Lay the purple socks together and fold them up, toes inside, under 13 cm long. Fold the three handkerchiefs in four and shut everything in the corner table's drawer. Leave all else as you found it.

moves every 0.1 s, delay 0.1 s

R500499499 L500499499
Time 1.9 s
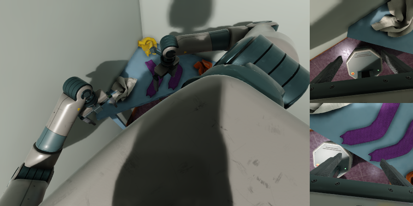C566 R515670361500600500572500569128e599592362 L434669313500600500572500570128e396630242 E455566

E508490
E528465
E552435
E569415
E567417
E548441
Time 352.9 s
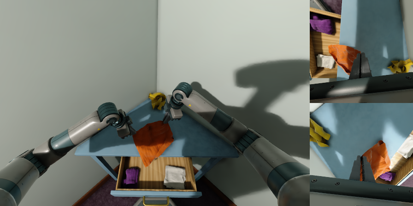C548 R517664364476597509516514402006e598625308 L471665349524595522468486594002e385626296 E500549

R515456480507508505500 L509455504508516501500
R515459480507507505500 L509457504508515501500
R515461481506507505500e528487494 L509459504507514501500e502485520
R514464482506507504500e527485497 L508462504506513501500
R513466484506506503500 L508465503506512500500
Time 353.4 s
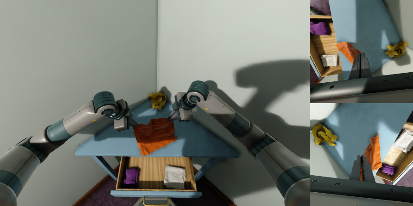C548 R523647356471593522505524403006e609621304 L475648351528592526488476596002e385620304 E500549

R511472485505505503500 L506470503505511500500
R509476487504504502500 L505475502505509500500
R506482490503503502500 L503481502504507500500
R504487492502502501500e509491501 L503487500502505500500
Re507492502 L502492500
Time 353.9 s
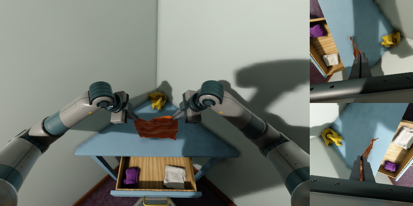C548 R526637352470591530498530405006e614618303 L477638352531591528501470595002e385615309 E500549

hold
hold
R500499499
hold
L500499499501500500500
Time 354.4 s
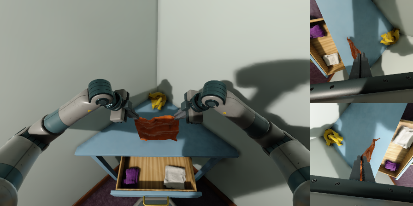C548 R527636351470590530497531405006e615617303 L477636352531591528503470595002e385615309 E500549

hold
hold
hold
hold
hold
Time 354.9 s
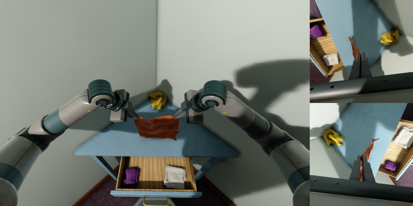C548 R527636351470590530498531405006e615617303 L477636352531591529502469595002e385615309 E500549

L499499498
hold
hold
hold
hold
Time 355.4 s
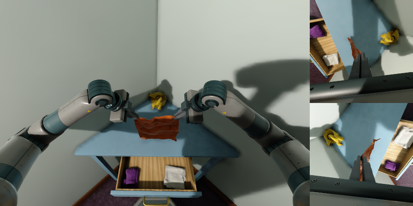C548 R527636351470590530498531405006e615617303 L477636352531591529502469595002e385615309 E500549

hold
hold
hold
hold
hold
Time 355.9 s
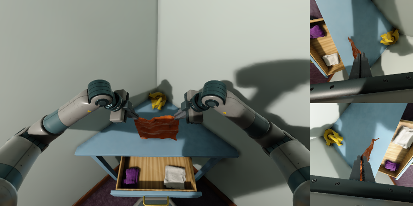C548 R527636351470590530498531405006e615617303 L477636352531591529502469595002e385615309 E500549

hold
hold
hold
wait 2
R500502497 L499502497499500500500
R501505495499500500500 L499505495
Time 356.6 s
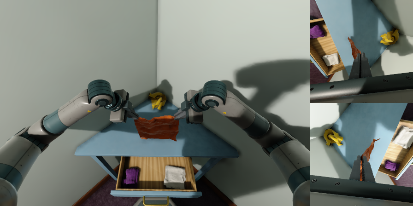C548 R527636351470590530498531405006e615617303 L477637352531591528502470595002e385615309 E500549

R501510492498500500500 L499511492498500500500
R501514490497500500500 L499514490497500500500
R501517489496500500500 L499517490496500500500
R501518491496500500500 L499517492
R501517496 L499517496497500500500
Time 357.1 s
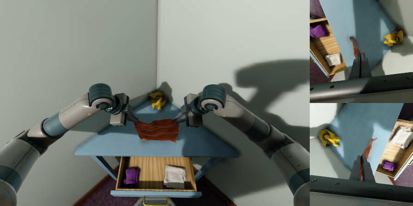C548 R527642348470592527498527404006e616619300 L477642349531592525502473596002e384617306 E500549

R501515502497500500500 L499515502497500500500
R500513508 L499513508
R500512513498500500500 L500512513498500500500
R500513517498500500500 L500513517498501500500
R501513518498500500500 L501513518
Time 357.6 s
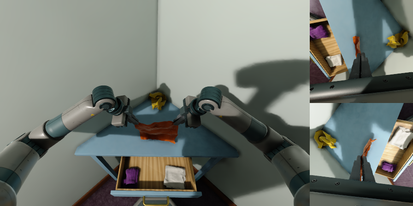C548 R527648352470592523497523403006e616620299 L477648353531593521503477597002e384618305 E500549

R500513518498500500500 L501513519498500500500
R501513518498500500500 L501513518498500500500
R500514518498500500500 L500514518498500500500
R500514519498501500500 L500514518498500500500
R500515519498501500500 L500515519498500500500
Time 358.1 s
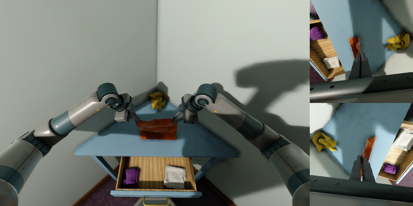C548 R527653359470593520497521402006e614620301 L477653360531593518503480598002e387618307 E500549

R500515520498500500500 L500515519498500500500
R501515520498500500500 L500515520498500500500
R501515520498500500500 L500516520
R501516521 L500517521498500500500
R500518522498500500500 L500518523
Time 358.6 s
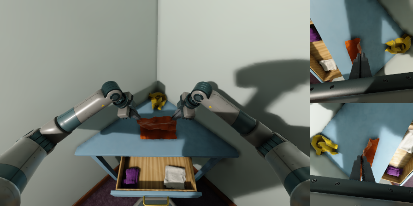C548 R528660367470594517497517402006e611620303 L477660368531594515503483598002e390618309 E500549

R500519524 L500519525498500500500
R501520526498500500500 L501520526
R501520526 L501520526498500500500
R501518524499500500500 L500518523
R500515519 L500514519
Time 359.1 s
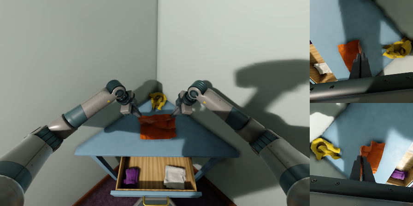C548 R528668377470594514497514401006e607620306 L477669379532594512503486599002e395618312 E500549

R500510514 L500510513
R500506508500500500500 L500506508
hold
hold
hold
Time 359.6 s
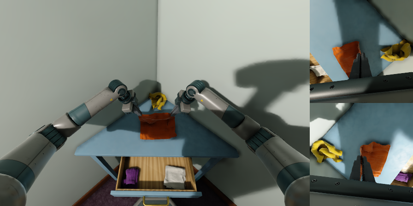C548 R528671381470594514497514401006e605620308 L477671382531594513503486599002e397618313 E500549

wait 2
R501500497501501499500 L501500495501500501500e504504498
R502501494502501498500e500505495 L502501491502499502500
R504504490504501497500 L505503484504499503500
R506506486506500497500 L506506478506499503500
R506508483507500497500 L506508474507500503500
R505509481508500497500 L505509474507500503500
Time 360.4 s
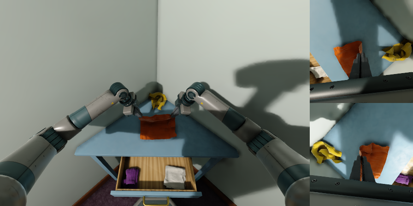C548 R529672378472594518497518402006e607622304 L479672377529594517503481598002e396622309 E500549

R503510481508500498500 L503511474507500502500
R501512481507501499500 L501512477507500501500
R500514480507500499500 L500514478507500500500
R499515479507500500500 L500515479507500500500
R500516480507500500500 L500517480506500500500
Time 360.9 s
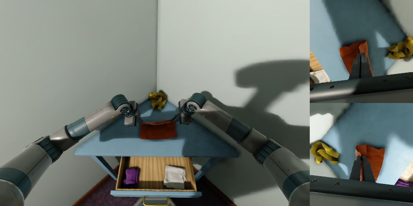C548 R530677371475593528497528404006e611627296 L480677369527593526503472596002e392627302 E500549

R500517481506500500500 L499517481506500500500
R500517483506500500500 L500516484506500500500
R499517485506500500500 L499517485506500500500
R499517486505500500500 L500516486506500500500
R499516487505500500500 L500516487506500500500
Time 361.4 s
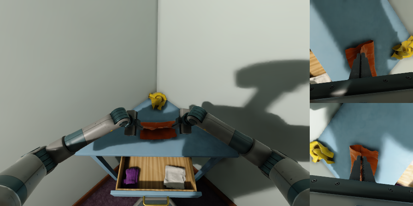C548 R530684364475590536497536407006e613631287 L479684362527590534503465593002e390631294 E500549

R500516489504500500500 L500516489
R500515490504500500500 L500515491504500500500
R500515492 L500515492
R500514494 L499515494
R500514495 L499514495
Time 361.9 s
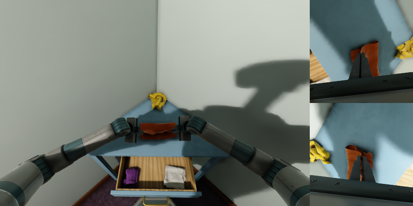C548 R530690361475588540497541409006e614634281 L479690359527588538503459591002e389634288 E500549

R500513496 L499514496
R500511497 L500511497
R499508497 L501508497
R499504498
hold
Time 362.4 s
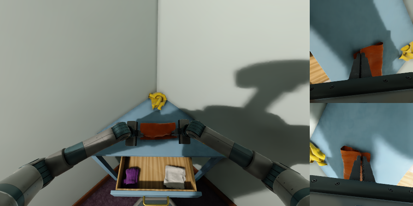C548 R530695360475588540497541409006e613635280 L479695358527588539503459591002e390635286 E500549

hold
hold
R501500498498500499500 L499500498498500500500
R501500496497501498500 L499500497497499501500
R501500494495501497500 L499500496495499502500
R500501493493501497507 L499501494494499503512
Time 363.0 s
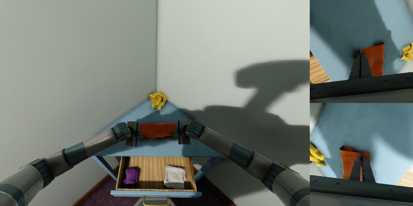C548 R530695359476589539497539408006e613635281 L479696357526589537502461592002e390635287 E500549

R500500493492501498500 L499500495493499503500
R500499495492500499520 L500499495492500502515
R500498496492500500500 L500498496492500501500
R500498496492500500500 L500499495491500500500
R500498494492500500500 L500498495492500500500
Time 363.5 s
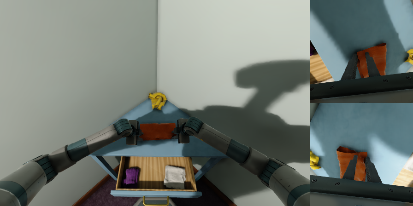C548 R530696357478593530497530405026e611634285 L479696356523593528503470595027e392634291 E500549

R500498492492500500500 L500498492492500500500
R500499488492500500500 L500499488492500500500
R499499484492500500500 L499499484492500500500
R499499482493500500500 L499499483492500500500
R499499482493500500500 L499499482493500500500
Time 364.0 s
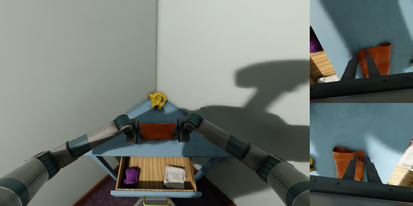C548 R530695353478596519497519402026e611633287 L479696352523596518503481598027e392633293 E500549

R500498483493500500500 L499498483493500500500
R500496484493500500500 L500496483494500500500
R500492486494500500500 L500493486494500501500
R500489489496500500503 L500489489496500501503
R500484494 L500484495497500500500
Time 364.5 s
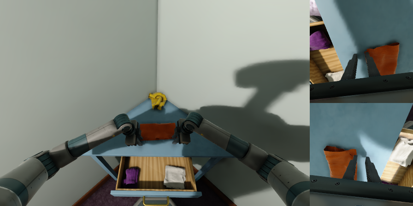C548 R530694347478597511497511401026e611632287 L479695346523597510503490599027e392633293 E500549

R500479500499500500507e498496507 L500479500499500500504
R500474507 L500473506
R500471511499500500508 L500471510e503492514
R499472511 L500472512e504492514
R500477510 L500477510
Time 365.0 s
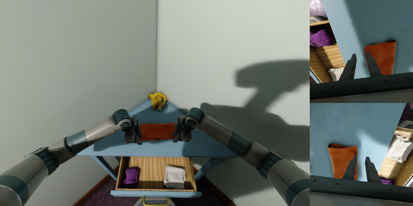C548 R530686349478597509497509400034e611630291 L479686347523597508503491600033e392630297 E500549

R500485505 L500485506
R500492502 L500492502500500500503
hold
hold
hold
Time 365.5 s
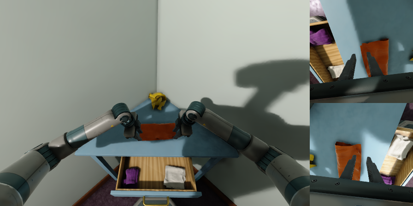C548 R530681351478597509497509400034e611629293 L479682349523597508503491600036e393629299 E500549

L500499500
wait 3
R502499498 L500499500500502500500
R504498496 L500500501500505501500
R508497493500499500500 L499500503500509501500
R511496489500498499500 L499501504500513502500
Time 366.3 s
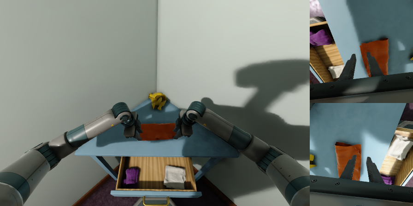C548 R531681350478597509497508400034e612628292 L479682350522597507507491599036e393628300 E500549

R516494486499497499500 L499502506500519503500
R520493483499496499500 L499502508500523503500
R522493481499496499500 L500502509500525504500
R523493480499496499500 L500503510501526504500
R523493479498496498500 L500503509501526504500
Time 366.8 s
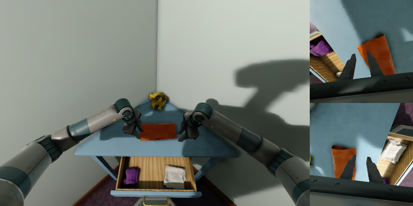C548 R538679344479597507502508400034e619626288 L479683353519598501535492593036e394624307 E500549

R523493479498496498500 L499503509501526503503
R523493479 L498503510502526503500
R523493479499496499500 L498503510502527503500
R524492479499496499500 L498503510502527503500
R524492479499496498500 L499503509502527503500e510492514
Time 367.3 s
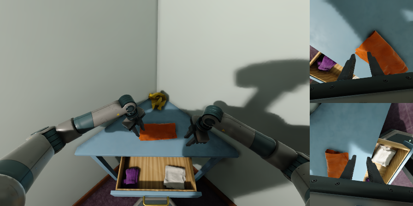C548 R547676336480598504507506400034e628621283 L478685357515599497566492575039e397619313 E500549

R524492479498496498500 L499504510503526503500
R524493479498496498500 L499504510503526503500
R524492478498496498500 L498504510503526503500
R525492478499496499500 L498505509503526502500
R526492477499496498500 L498505509503526502500
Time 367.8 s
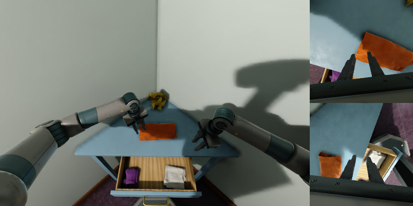C548 R556673328482598501513504401034e636615277 L478686362509599496588493546039e400615318 E500549

R526492477499495498500 L499505509504527502500
R526492476498495498500 L499505510504527502500
R526491477498495498500 L499506510504526501500
R526492477498496498500 L499507509503523501500
R524492478499496498500 L498508507503520500500
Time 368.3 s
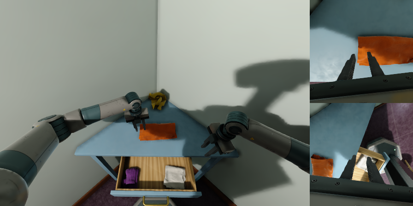C548 R567671320485599499519502402034e645607270 L478689366506600498599494513039e402612321 E500549

R521493481499497499500 L499507505502515500500
R517494484499497499500 L499507503502511500500
R512495488 L499508502
R508497491499498499500 L499510500
R505498495 L499512500
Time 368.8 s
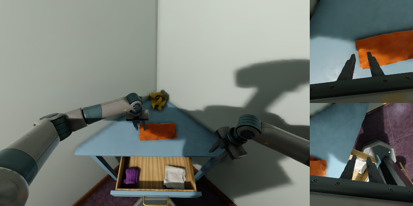C548 R573669314486599497522500403034e651600265 L478692367506600500600494498039e403612322 E500549

L499513499
L499513499
L499512499
L499510499
L499507499
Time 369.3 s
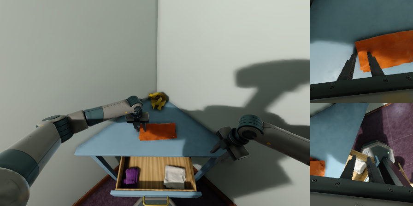C548 R574669313486599496523500403034e651600265 L477698367506600500600494498039e404614321 E500549

L499504499
hold
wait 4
R498499500
hold
hold
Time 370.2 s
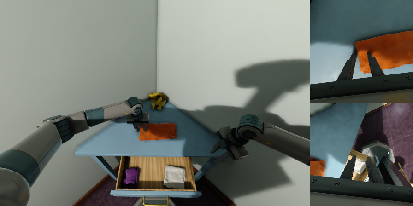C548 R574669314486599496523500403034e651600265 L477698368506600500600494498039e404614322 E500549

hold
hold
L501502499500500499497
L502502499500500499492
L504502499
L506502499500501499494
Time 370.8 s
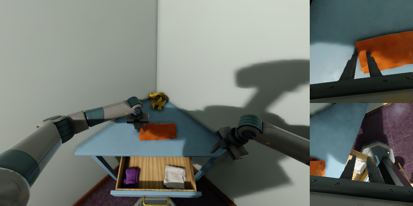C548 R574669314486599497523500403034e651600265 L477698368505600500600495498032e405614322 E500549

L507502499
R500499499 L507501499500501499493
L507501498
L506501498500500499493
L505501498
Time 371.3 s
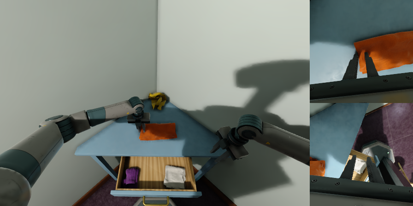C548 R574669314486599496523500403034e651600265 L479698368505600500600495497015e406614322 E500549

L504502498500500499494
L503502499
L503502499500500500497
L503502499
L503502498
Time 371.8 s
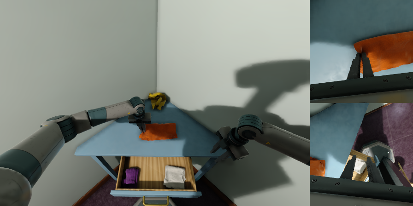C548 R574669314486599496523500403034e651600265 L481698368506600500600494497006e407614322 E500549

L503502498
L503502498500500500495
hold
hold
hold
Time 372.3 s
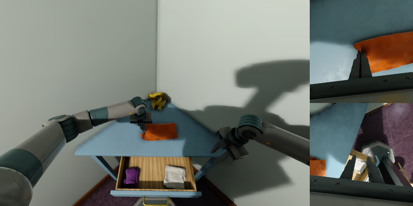C548 R574669314486599496523500403034e651600265 L482698368506600500600494497002e408614323 E500549

L501499498
L503495498500500501500e506502501
L506489498501500502500
L508482499501500504500
L510477499502500504500
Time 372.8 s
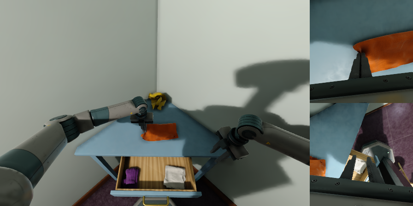C548 R574668313486599496523500403034e651600265 L484696367504600500600496497002e410614323 E500549

L512475499501500505500
L515475499501500505500
L519476499501500504500
L519478500502500504500
L518481500
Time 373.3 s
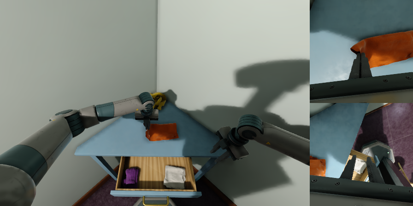C548 R574669313486599496523500403034e651600265 L490687367498600502600502497002e416611328 E500549

L511487499
L506492499
hold
hold
hold
hold
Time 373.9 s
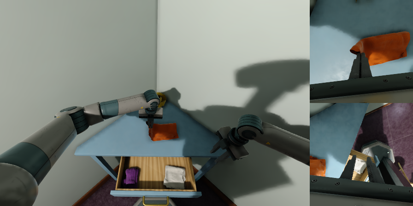C548 R574668313486599496523500403034e651600265 L493684367497600503600503497002e419609329 E500549

L505495499501500501500
L511490500502499502500
L519485500503499503500
L524484500504498503500
L526486499504499503500
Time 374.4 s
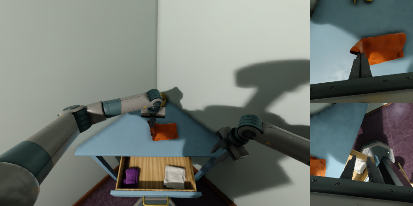C548 R574669313486599496523500403034e651600265 L498681367494600506600506498002e424608331 E500549

L525489500505499503500e529498505
L524492500505499504500e529500503
L523495500505499504500
L523498500505499504500
L523500500504499504500
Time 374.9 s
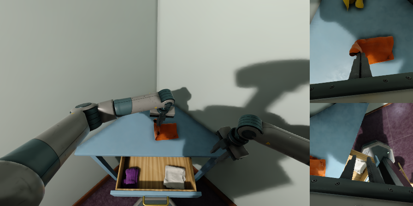C548 R574669313486599496523500403034e651600265 L508678367489599512599511500002e435608332 E500549

L523502501504499504500
L523504501504499505500
L522506501503499505500
L521507501503500506500
L520508501503500506500
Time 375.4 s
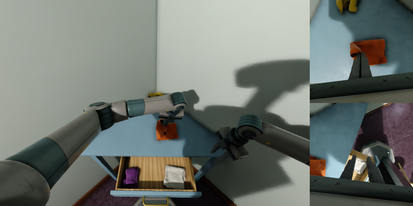C548 R574668313486599496523500403034e650600265 L517680368483597516598517502002e448607332 E500549

L519509500504500506500
L518510500504499506500
L517512500504499506500
L516513500503500505500
L514514500503500504500
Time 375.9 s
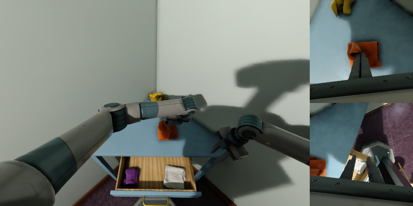C548 R574668313486599496523500403034e650600265 L524684368474595520597525504002e461607330 E500549

L512516500502501503500
L510517500502500502500
L509517499502500502500
L508517499
L507514500
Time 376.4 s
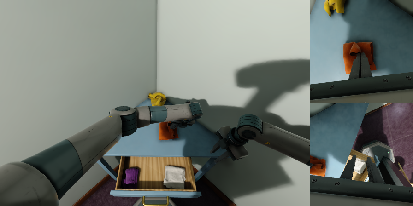C548 R574668313486599496523500403034e650600265 L529691369471593522596529504002e470608327 E500549

L505511500501501500500
hold
L500503499
hold
hold
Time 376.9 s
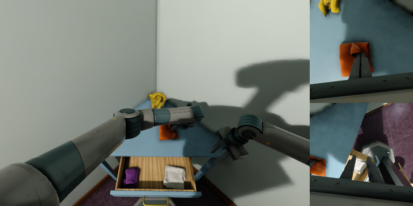C548 R573668313486599496523500403034e650600265 L530695369471593523596529504002e473609325 E500549

hold
L500500499
L501501499500500498500
L503502499499499496500e500504497
L503502499499499495512
L502502499498499494500
